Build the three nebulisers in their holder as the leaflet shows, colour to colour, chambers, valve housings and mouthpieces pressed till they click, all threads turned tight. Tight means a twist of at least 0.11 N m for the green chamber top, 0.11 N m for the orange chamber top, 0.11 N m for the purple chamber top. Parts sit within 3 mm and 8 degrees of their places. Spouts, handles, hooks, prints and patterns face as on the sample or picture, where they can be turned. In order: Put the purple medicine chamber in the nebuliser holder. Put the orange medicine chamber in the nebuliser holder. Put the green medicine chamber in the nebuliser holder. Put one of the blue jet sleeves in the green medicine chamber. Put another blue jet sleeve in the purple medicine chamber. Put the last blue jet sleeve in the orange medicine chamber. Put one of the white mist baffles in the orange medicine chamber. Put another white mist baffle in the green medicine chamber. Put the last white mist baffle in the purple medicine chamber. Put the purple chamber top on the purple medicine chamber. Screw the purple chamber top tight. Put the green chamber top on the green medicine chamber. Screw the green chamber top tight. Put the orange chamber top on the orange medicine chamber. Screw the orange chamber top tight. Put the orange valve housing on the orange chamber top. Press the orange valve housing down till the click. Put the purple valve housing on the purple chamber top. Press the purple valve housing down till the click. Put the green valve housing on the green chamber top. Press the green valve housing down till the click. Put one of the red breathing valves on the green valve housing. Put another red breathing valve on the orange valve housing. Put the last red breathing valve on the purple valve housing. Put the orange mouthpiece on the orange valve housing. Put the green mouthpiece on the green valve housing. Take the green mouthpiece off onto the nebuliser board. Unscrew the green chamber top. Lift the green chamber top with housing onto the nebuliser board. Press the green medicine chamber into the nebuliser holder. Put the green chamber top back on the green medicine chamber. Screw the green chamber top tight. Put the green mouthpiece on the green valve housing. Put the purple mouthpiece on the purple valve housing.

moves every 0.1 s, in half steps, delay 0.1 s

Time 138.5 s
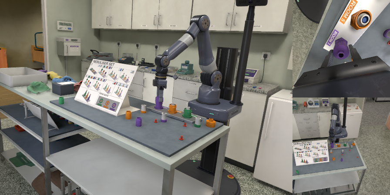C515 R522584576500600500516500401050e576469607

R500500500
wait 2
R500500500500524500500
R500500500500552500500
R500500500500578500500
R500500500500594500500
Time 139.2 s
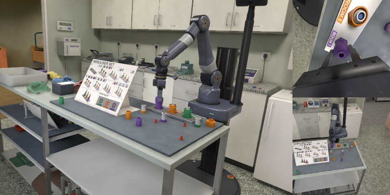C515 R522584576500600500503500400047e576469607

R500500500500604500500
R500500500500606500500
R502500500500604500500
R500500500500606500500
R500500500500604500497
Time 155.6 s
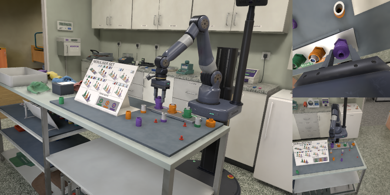C515 R521585576500600500429500571047e575469606

R502502500500562500500
R502502500500554500500
R502502500500544500500
R502502500500536500500
R502502500500526500500
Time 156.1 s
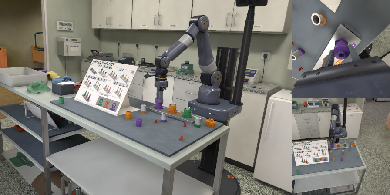C515 R521585576500600500486500599047e575469606

R502500500500516500500
R502500500500508500500
hold
hold
R502500500500500500509
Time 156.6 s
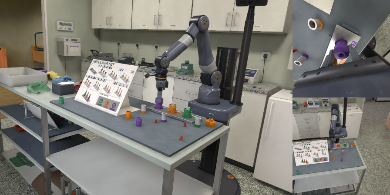C515 R521585576500600500499500600047e575469606

R502498500500498500500
hold
hold
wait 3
R502496500500498498510
R502496500500498498509
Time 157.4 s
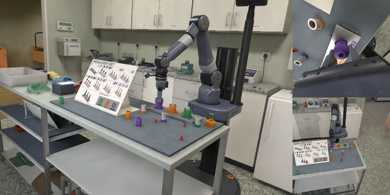C515 R521585576500600500499500600047e575469606

R500498500500500500500
hold
hold
hold
R502480502
R500462502
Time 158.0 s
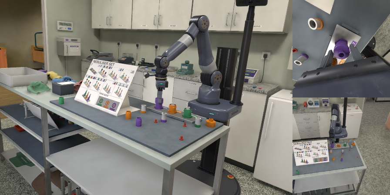C515 R521585576500600500498500600056e575469606

R498450504
R490452508500500500508
R470462526
R448478546
R428490562500502500500
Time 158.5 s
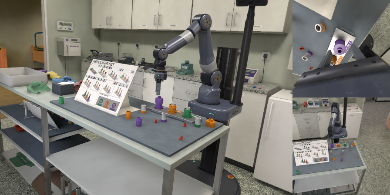C515 R517573579500600500498500600064e580467610

R420498570500504500500
R416504573500504500500
R418506570
R418508570500504502500
R418508570
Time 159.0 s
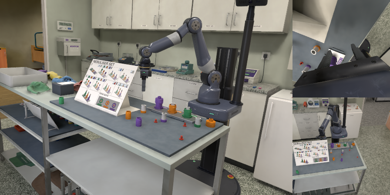C515 R495574598501600500501500600064e567472614

R418508570500504502500
R420508570
R418510572502502500500
R416512573502504500500
R420512568
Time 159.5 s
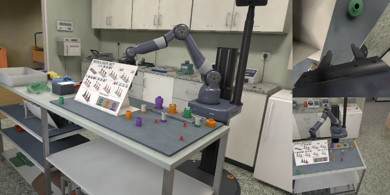C515 R472576617501600500504500600064e551482621

R420512570500504502500
R422516568
R430518560
R450522542
R472520524
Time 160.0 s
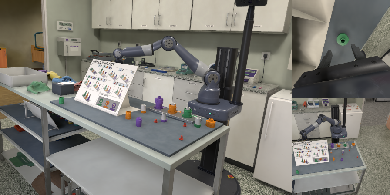C515 R451581635501600500506500600064e534501630

R490512510
hold
R502498500
hold
R502498500500502500500
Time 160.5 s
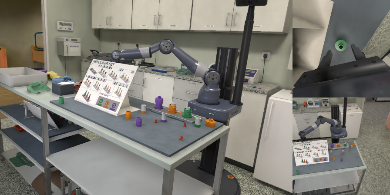C515 R449583637500600500506500600064e531506631

hold
hold
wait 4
R504496498
hold
R502498500
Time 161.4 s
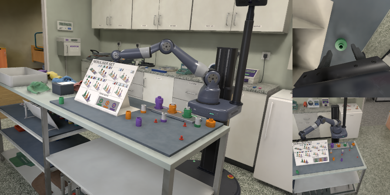C515 R449583637500600500507500600064e531506631

hold
hold
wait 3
R504514498
R504530498
R504540498
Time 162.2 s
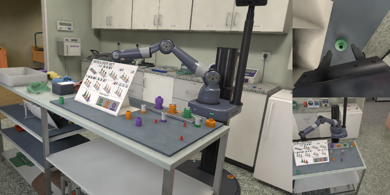C515 R449584637500600500507500600064e531506631

R504542500
R502540500
R502536500
R502526500
R502516500
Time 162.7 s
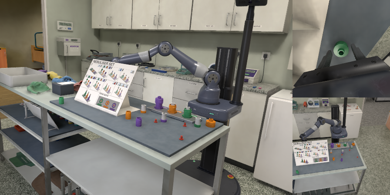C515 R449595637500600500507500600064e529509631

R502508500
hold
R502498500
R502496500500500500482
hold
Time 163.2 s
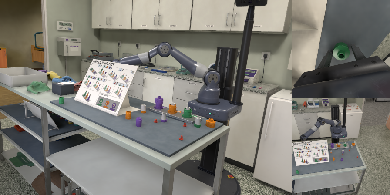C515 R449598637500600500507500600064e528510631

hold
hold
hold
hold
R504480498
R508462494500498500500
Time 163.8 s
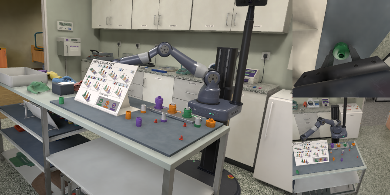C515 R449598637500600500507500600047e528510631

R526454480500494502500
R546456462500490500500
R566458444500480500500
R576464434500470500500
R584464429500464500500
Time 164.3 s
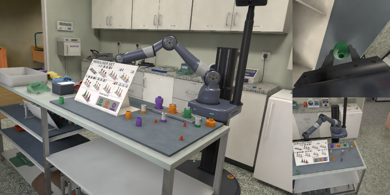C515 R456588631500600500501500600047e536497627

R586466429500462500500
R586468429500462498500
R582470430500464498500
R582472430500464500500
R584470427500462500500
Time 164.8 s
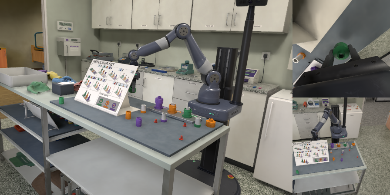C515 R480579610500600500465500594047e554480619

R584472429500462498500
R580476434500464498500
R570478440498468498500
R562482446498472498500
R566482444500472500500
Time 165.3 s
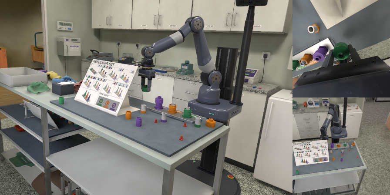C515 R502572591500600500436500576047e571470613

R576480434500468500500
R582480432500464498500
R582482432500464498500
R584484427498462500500
R586486427498462500500
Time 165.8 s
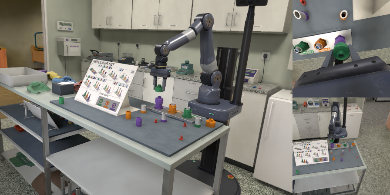C515 R523568574500600501415500553047e584465610

R586490427500462498500
R584496427500464498500
R584504427500464498500
R582512428498464500500
R572532436498470500500
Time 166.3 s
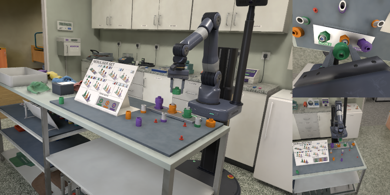C515 R546566554500600501402500520047e594464607

R562548448500476498500
R538548468500486498500
R516540486
R504522498
R500508502
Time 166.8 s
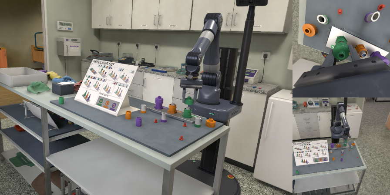C515 R559576543500600501400500502047e594466599

hold
hold
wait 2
R498500502
hold
hold
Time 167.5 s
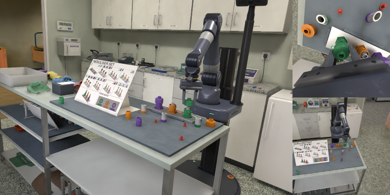C515 R559578543500600501400500502047e593466598

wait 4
R500504502
R500512502
R500516502500498500500
R500514502
R498512500
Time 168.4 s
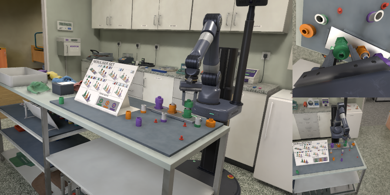C515 R559580543500600501400500502047e592467597

R498512500500502500500
R500508502500512500500
R500504502500524500500
R500500502498530500500
R500500500498530500500
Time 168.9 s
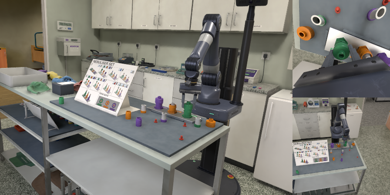C515 R559583543500600501401500511047e591467595

R500500502500528500500
R500502502500528500500
R500502500500530500500
R500500502500530500500
R500500502500528500500
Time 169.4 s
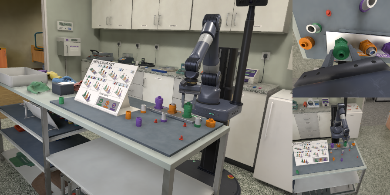C515 R559584543500600500407500537047e591468595

R500498502500526500500
R500498500500518500500
hold
R500500502
hold
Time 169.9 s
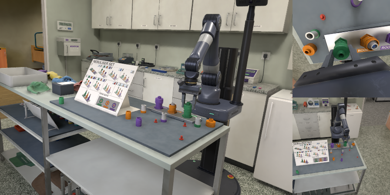C515 R559584543500600500416500554047e591468595

hold
R500500502
R500502502500500500507
hold
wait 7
R500498502500488500500
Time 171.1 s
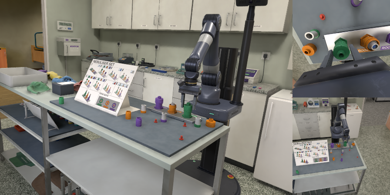C515 R559584543500600500416500554054e591468595

R500498502500476500500
R500498502498472500500
R500498502498466500500
R500498502500438500500
R500498500500410500500
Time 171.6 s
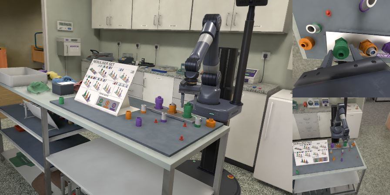C515 R559584543500600500405500530054e591467595

R500500500500398500500
R500500502500394500500
R500498502500394500500
R500498502500394500500
R500500502500394500500
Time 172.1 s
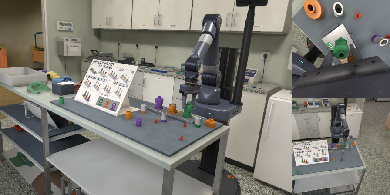C515 R559584543500600500421500439054e591467595

R500500502500394500500
R500498502500394500500
R500498502500394500500
R500500502500394500500
R500500500500398498500
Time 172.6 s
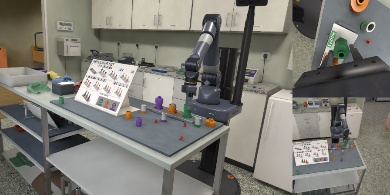C515 R559584543500600500508500400054e591467595

R500498500500416498500
R500498502498436500500
R500500502498464500500
hold
hold
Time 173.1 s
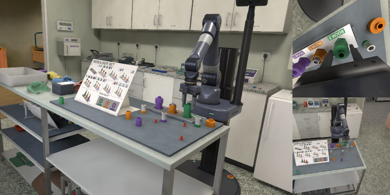C515 R559584543501600500562499422054e591467595

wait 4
R500498502500500500497
R500498502500500500496
hold
R500500502500500500497
hold
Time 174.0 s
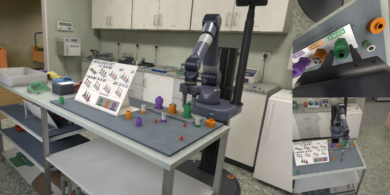C515 R559584543501600500562499421050e591467595

R500500502500500500497
hold
hold
R500498502500500500496
R500498502500500500509
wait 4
R500500502500524500500
R500500502500552500500
R498500502500578500500
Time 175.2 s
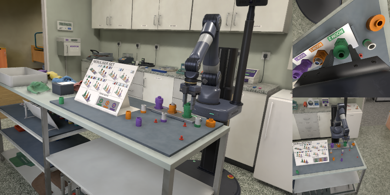C515 R559584543501600500552499414047e591467595

R498500502500594500500
R500500502500604500500
R500500502500606502500
R500500502500604500500
R500500502500604500500
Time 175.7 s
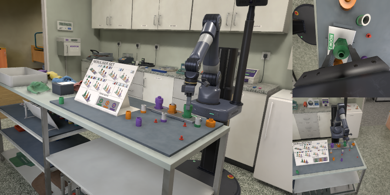C515 R559584543500600499474499403047e591467596

R500500502500606500500
R500500502500606500500
R500500502500604500500
R500500502500606500500
R500500502500608500500
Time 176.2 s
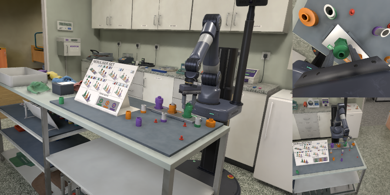C515 R559584543500600500406500467047e591467595

R500500502500604500500
R500500502500604500500
R500500502500606500500
R500500502500606500500
R500500502500606500500
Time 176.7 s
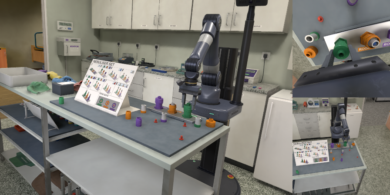C515 R559584543500600500428500569047e591468595

R500500502500604500500
R500500502500604500500
R500500502500604500500
R500500502500608500500
R500500502500604500500
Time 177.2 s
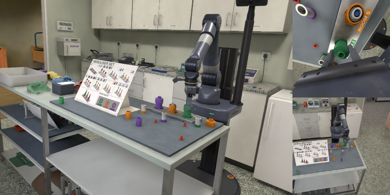C515 R559584543500600500518500598047e591468595

R500500502500604500500
R500500502500606500500
R500500502500608500500
R500500502500604500500
R500500502500602500500
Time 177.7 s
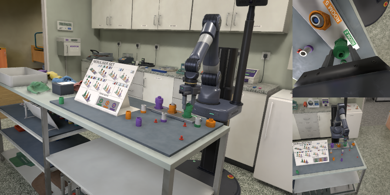C515 R559584543500600500592500540047e591468595

R500500502500586500500
R500500502500566500500
R500500502500540500500
R500500502500520500510
R500500502500506500507
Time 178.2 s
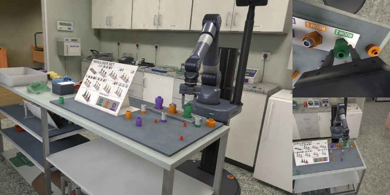C515 R559584543500600500598500480047e591468595

hold
hold
hold
hold
hold
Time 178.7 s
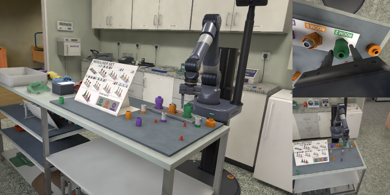C515 R559584543500600500598500479053e591468595

hold
R500498500500496500500
R500498500500476500500
R500498502500452500500
R500498502500424500500
R500500502500404500500
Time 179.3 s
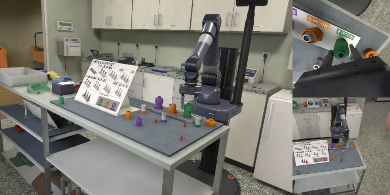C515 R559584543500600500600500504054e591468595

R500500502500396500500
R500500502500396500500
R500498500500394500500
R500498500500394500500
R500498502500394498500
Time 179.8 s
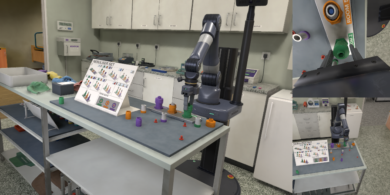C515 R559584543500600500553500585054e591468595

R498500502500394498500
R498500502500396500500
R500500502500392500500
R502498502500394500500
R500498502500394500500
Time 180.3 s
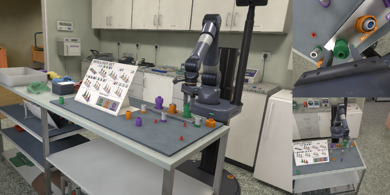C515 R559584543500600500457500590054e591468595

R500500502500394500500
R500500502500394500500
R500500500500396500500
R500498500500394500500
R500498502500392498500
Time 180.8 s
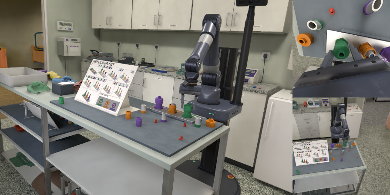C515 R559584543500600500401500514054e591468595

R500498502500394498500
R498500502500394500500
R500500502500394500500
R500500502500394500500
R500500502498394500500
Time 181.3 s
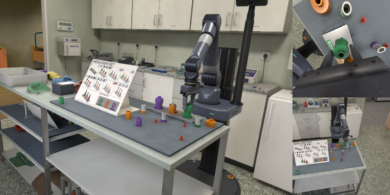C515 R559584543500600500434500425054e591468595

R500500502498392500500
R500498500500392500500
R500498500500394500500
R500498502500396500500
R500500502500414500500
